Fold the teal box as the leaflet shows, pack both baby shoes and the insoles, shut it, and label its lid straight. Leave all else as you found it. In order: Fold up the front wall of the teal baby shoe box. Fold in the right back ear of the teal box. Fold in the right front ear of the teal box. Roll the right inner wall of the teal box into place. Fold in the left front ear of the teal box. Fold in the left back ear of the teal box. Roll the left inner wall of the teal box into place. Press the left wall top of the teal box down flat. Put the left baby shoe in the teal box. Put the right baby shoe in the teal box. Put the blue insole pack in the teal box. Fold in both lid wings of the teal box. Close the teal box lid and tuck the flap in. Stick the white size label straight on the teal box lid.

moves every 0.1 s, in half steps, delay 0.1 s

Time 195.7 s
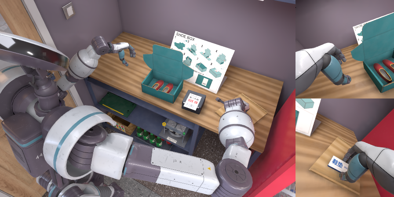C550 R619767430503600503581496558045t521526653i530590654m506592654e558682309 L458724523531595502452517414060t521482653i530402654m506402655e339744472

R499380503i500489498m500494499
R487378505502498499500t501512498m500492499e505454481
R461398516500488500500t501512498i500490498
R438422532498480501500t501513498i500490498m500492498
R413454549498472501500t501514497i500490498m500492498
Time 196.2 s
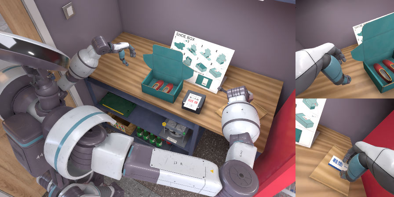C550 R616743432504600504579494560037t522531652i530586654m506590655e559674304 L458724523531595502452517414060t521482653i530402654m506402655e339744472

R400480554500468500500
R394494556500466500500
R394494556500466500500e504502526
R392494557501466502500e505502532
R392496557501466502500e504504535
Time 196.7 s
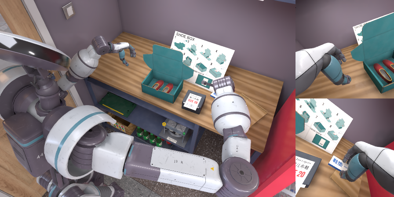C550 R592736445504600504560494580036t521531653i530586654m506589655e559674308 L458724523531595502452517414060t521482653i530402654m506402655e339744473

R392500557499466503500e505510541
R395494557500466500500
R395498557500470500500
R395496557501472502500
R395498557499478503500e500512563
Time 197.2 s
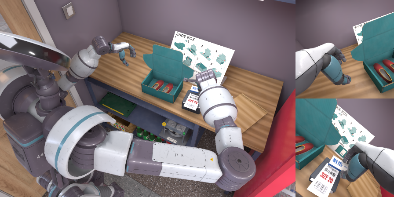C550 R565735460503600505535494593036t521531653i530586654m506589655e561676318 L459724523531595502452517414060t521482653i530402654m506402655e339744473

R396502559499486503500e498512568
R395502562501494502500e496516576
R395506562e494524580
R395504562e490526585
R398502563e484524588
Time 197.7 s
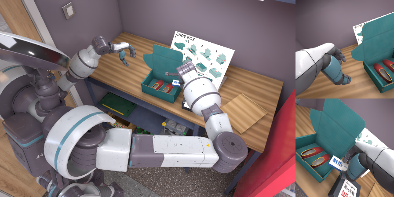C550 R539736476501600505525495597036t521531653i530586654m506589655e560680336 L458725523531595502452517414060t521482653i530402654m506402655e339744472

R397504561e479522591
R398514560e477526590
R416538550t500514497m500491497e475534575
R438562537e474540555
R467548519e483528526
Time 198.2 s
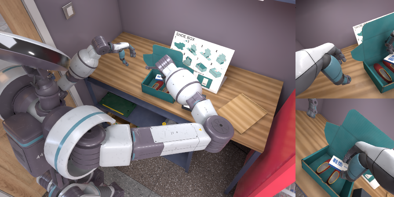C550 R513741492501600505525495597036t521531653i530586654m506589655e555689360 L458725524531595502453517414060t521482653i530402654m506402655e339744473

Re493512509
R502500499
hold
hold
hold
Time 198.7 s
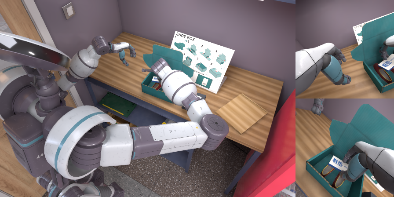C550 R510745494501600505525495597036t521531653i530586654m506589655e554691361 L459724523531595502452517414060t521482653i530402654m506402655e339744473

R500522500
R500544500
R499558498
R500554500
R500542500
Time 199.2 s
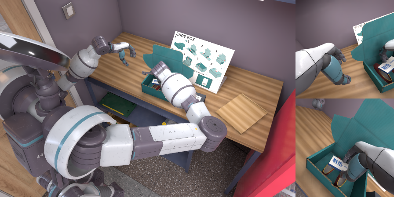C550 R510752494501600505525495597036t521531653i530586654m506589655e553694361 L458724523531595502452517414060t521482653i530402654m506402655e339744472

R499532498
R500524500
R500522500t500511498i500493498m500493497
R500516500t500504499i500498499m500498499
Rt500499500i500501500m500501500
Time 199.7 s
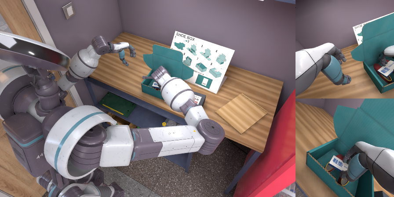C550 R510759494501600506524494597036t521531653i530586654m506589655e551698360 L458724523531595502452517414060t521482653i530402654m506402655e339744473

R500512500497500499500
Rt500499500i500501500m500501500
Rt500499500i500501500m500501500
Rt500497500i500504500m500504500
Rt500492500i500509501m500508500
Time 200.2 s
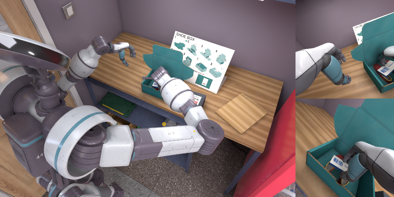C550 R510760494501600506524494597040t521529653i529587654m506590654e551699360 L458724523531595502452517414060t521482653i530402654m506402655e339744472

Rt500490500i500512501m500511500
R502508499i501513501m500506500
Ri501509500m501500500
Ri501504500m500497500
R500492500m500497500e504488502
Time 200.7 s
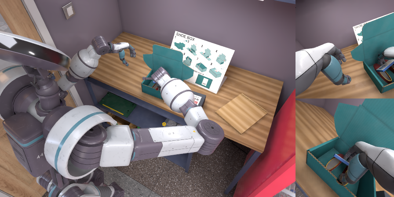C550 R510761494501600505524495597062t521519653i530602654m506600654e551699360 L458724523531595502452517414060t521482653i530402654m506402655e339744473

R499454498i500496500e509470504
R500410500i499495500m500498500e515454505
R500380500i499495500e517444506
R506386494500496500500t500501500i500499500m500498500e518444499
R541412476500476500500t500505500i500497500m500495500
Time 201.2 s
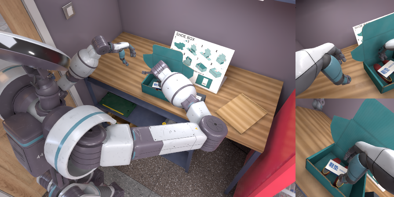C550 R510746494501600506524494597059t521518653i530598654m506597654e554691361 L459724523531595502452517414060t521482653i530402654m506402655e339744473

R582438454501456502500t500508500i500494500
R607456442501446502500t500504500i500490500m500495500
R606458440504446502500t500503500i500495500m500495500e527442408
R600458446504448502500t500502500i500496500e520448423
R597460448503450501500i500498500m500498500
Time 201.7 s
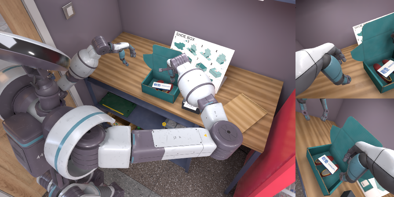C550 R528730483500600507491493599046t521524653i530590654m506590654e560678343 L459724523531595502452517414060t521482653i530402654m506402655e339744472

R576472460501460502500t500503500
R542484480501478502500i500498500m500499500
R513498495t500500501i500500501m500500501
Ri500499500m500499500
Rt500501500i500501500m500501500
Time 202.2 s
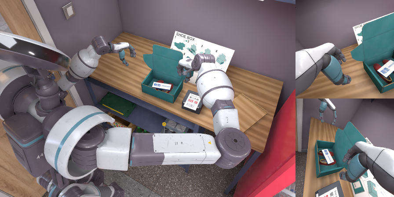C550 R542723475497600509464491593040t521527653i530588655m506588655e562674334 L459724523531595502452517414060t521482653i530402654m506402655e339744472

hold
Ri500501500m500501500 Le521518485
Le542534468
Le555542459
Le557538459
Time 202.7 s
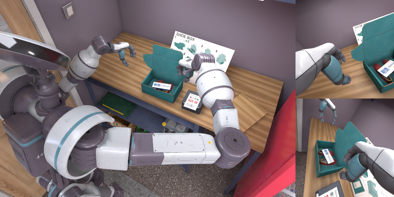C550 R542723475497600508465491593040t521528653i530588655m506589655e562674334 L458724523531595501452517414060t521482653i530402654m506402655e343748469

L500500500e559536458
Le562534459
Le563530458
Le563528458
Le558522461
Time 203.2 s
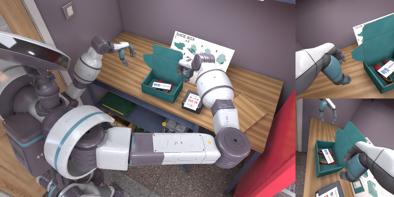C550 R542723475497600508465491593040t521528653i530588655m506589655e562674334 L458724523531595501452517414060t521482653i530402654m506402655e357756459

hold
hold
hold
R501500502502496499500i500499500 L501500502503504501500t500499500m500501500
R509496507505478497500t500501500i500498500m500499500 L506496503509522499500t500495500i500504501m500504500
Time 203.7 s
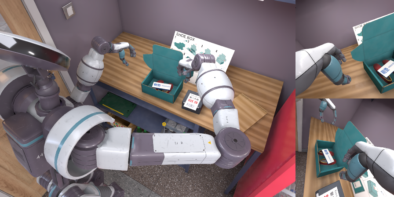C550 R542723475497600508465491593040t521528653i530588655m506589655e562674334 L458724523531595501452517414060t521482653i530402654m506402655e365759453

R516492511510458494500t501505499i500496499m500498499 L513492506516540500500t500492500i500507501m500508500
R519488517516446491500t500501500i500499500m500499500 L517492509522552501500t500495500i500510500m500505500e464482530
R520488518514444489500 L518492510522554501500t500496500i500505500m500505500
R522488517514444489500 L517492509521556499500t500496500i500504500m500504500
R521488516516444491500i500501500e493508551 L515490510521556499500i500502500
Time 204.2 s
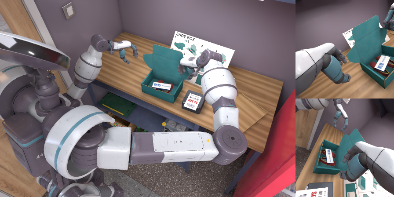C550 R546721478499599517435486575037t522530653i530586654m506588654e561677340 L462723525530595504427526436046t521476654i530411655m506409655e358756459

R521488516516444491500 L515490510521556499500t500499500m500501500
R522486517514444489500 L517490509521554499500t500494499i500505499m500502499
R522490517514444489500 L517490509521554499500t500498500i500501500m500501500e491468540
R522490517514444489500 L515492510521556499500e500466539
R522490517513446490500 L515490510521556499500t500501500i500498500e506464543
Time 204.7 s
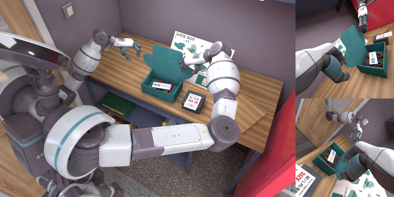C550 R552717483494595531405485528038t521529653i530587655m506588654e558679357 L466720527533594508407534487036t521470653i530415655m506413654e353746472

R523486519512446488500 L515490510522556501500e512462544
R523488519513444487500 L515490510522556501500
R523488519513444487500 L518488510521554499500
R525488518513444487500 L517490509521554499500
R522490517512448488500e474466571 L517492509522554501500
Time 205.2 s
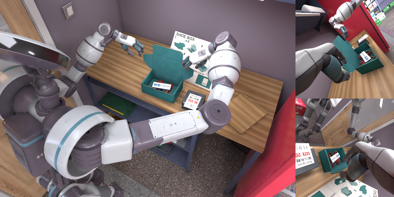C550 R556714487486592538402492484038t521529653i530587655m506588654e554676372 L470718529536593509411532534038t521471653i530413654m506413655e356738481

R513492511508466493500e483472547 L515490510522554501500
Re492486518 L515490510522554501500
L517488509522554501500
L518488508523554503500
R502500499 L517492509523554503500e541440538
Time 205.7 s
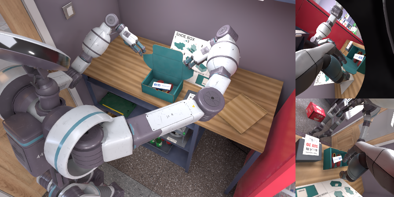C550 R559713489481590540409498459038t521529653i530587655m506588654e551672382 L474715531541591508438521576038t521471653i530413654m506413655e365727491

L515492510523554503500e524428544
L516490511523554503500e512414548
L513490511520550502500e509414546
L509494507513532502500e507444528
Le502478511
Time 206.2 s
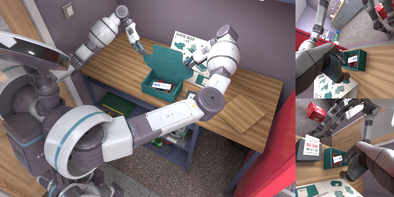C550 R559713489481590539408498460038t521529653i530587655m506588654e551671382 L479713533543590506480503598038t521471653i530413654m506413655e372708501

hold
hold
hold
R479522512 L521522488e499494503
R459544522 L544544476e507498500
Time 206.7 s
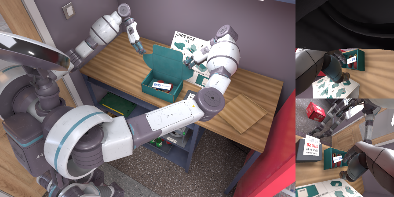C550 R559713489481590539408498460038t521529653i530587655m506588654e551672382 L479713534543590506485501599038t521471653i530413654m506413655e372705503

R445560528 L557558471498500501500e522510494
R449554528500504500500 L554554473497498499500
R463532520500516500500 L538532478499486498500
R479510508500530500500 L517512485500472500500
R489496497500538500500 L506496490500462500500
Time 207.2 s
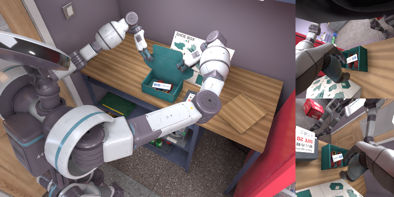C550 R548725496484590540406498466038t521529653i530587655m506588654e550679381 L491725527542590507480502598038t521471653i530413654m506413655e374709501

R488496495501538502500 L503496489499460498500
R490498494499538503500 L502502487499460498500
R490502494498540504500e522506443 L502502487498462501500
R490500494498540504500 L502502487497462502500
R489500493498538504500 L501500486497462502500
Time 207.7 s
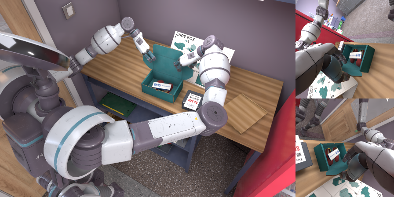C550 R546724495496591541400498496039t521528653i530587655m506588655e554682370 L491724525537591519451502587038t521472653i530413654m506413655e367714499

R485500495497538502500 L504500484494462501500
R484498496495540503500t502501500 L507500484494462501500
R480498498496538505500 L510500482494462501500t502498500
R477498497496536505500t503503500m499500500 L511500480495464503500t502497500m500499500
R472500496498526504500e508492474 L513500474495474503500t502496500
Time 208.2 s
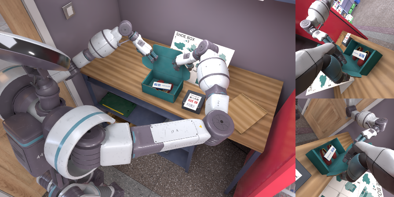C550 R542724493508593536405496532041t520526653i530587655m506587654e557682358 L492724521526593526423504563040t520474653i530413654m506414654e363718497

R468500493498516501500t502502500i500499500m499499500 L514500469496484500500t501498500i500501500m500501500
R475500494498512501500t501502500i500496500m500497501 L508502474497488499500i500504500m500504500
R485502495500510500500t501509499m500499500 L501504486500490500500t501491499m500501500
R497504495500510500500t501517497i500493498m501498499 L496504493501490502500t502483497i500507499m500502499
R499504494500510500500t502522495i500491497m500496498 L497504495501490502500t503478495i500508497m500503498
